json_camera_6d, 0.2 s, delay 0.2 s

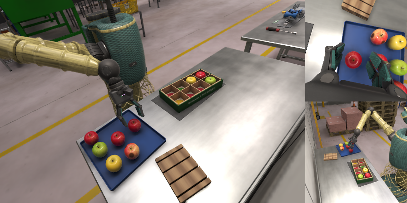R -91 74 690, 37 88 30, -81 47 -34, 72. Camera 599, -14 -73 -67
{"arm": {"position": [-0.091, 0.074, 0.690], "rotation": [0.444, 0.118, -0.888, -0.815, 0.466, -0.345], "gripper": 0.072}}

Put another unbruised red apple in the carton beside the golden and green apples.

{"arm": {"position": [-0.089, 0.076, 0.692], "rotation": [0.444, 0.118, -0.888, -0.815, 0.464, -0.346], "gripper": 0.072}}
